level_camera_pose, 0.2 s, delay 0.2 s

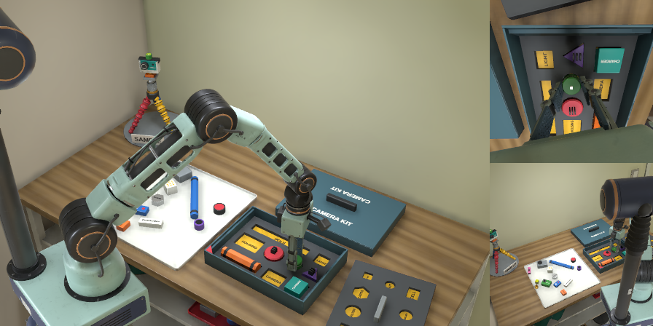R 130 1266 1268, 0 100 1, -35 1 -94, 40. Base. Camera 1307, 0 59 80, 100 1 0
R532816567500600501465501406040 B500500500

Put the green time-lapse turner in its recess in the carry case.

R532816567500600501465501406053
